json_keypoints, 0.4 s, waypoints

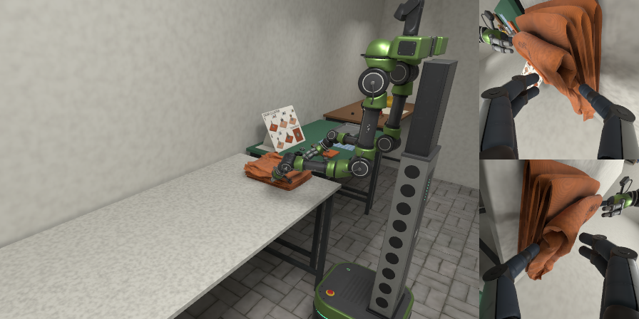R 533 -129 898, 36 84 -41, -46 54 71, 61, tips 0 -40 145, 12 38 146, -12 38 147. L 532 154 899, 42 -81 -41, 42 57 -71, 61, tips 0 40 145, 12 -38 146, -12 -38 147. Base. Camera -377 1723 1670, 57 -74 -36, -79 -62 3
{"right": {"points": [489.6, -229.6, 946.7, 551.7, -151.0, 869.3, 514.9, -107.2, 926.3], "thumb": [0.0, -39.6, 145.0], "index": [11.5, 38.3, 146.2], "middle": [-11.5, 38.3, 146.5]}, "left": {"points": [481.2, 250.9, 947.5, 548.9, 176.9, 870.1, 515.2, 130.6, 927.4], "thumb": [0.0, 39.7, 145.3], "index": [11.5, -38.3, 146.5], "middle": [-11.5, -38.5, 146.6]}, "base": [0.0, 0.0, 0.000]}

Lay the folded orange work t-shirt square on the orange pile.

{"right": {"points": [484.6, -205.6, 943.0, 550.6, -126.7, 869.3, 511.0, -83.3, 924.1], "thumb": [0.0, -39.0, 145.1], "index": [11.5, 38.7, 146.2], "middle": [-11.5, 38.4, 146.6]}, "left": {"points": [477.8, 225.6, 943.8, 549.3, 151.6, 870.1, 513.1, 105.5, 924.9], "thumb": [0.0, 39.2, 145.4], "index": [11.5, -38.5, 146.5], "middle": [-11.5, -38.4, 146.6]}, "base": [0.0, 0.1, 0.000]}
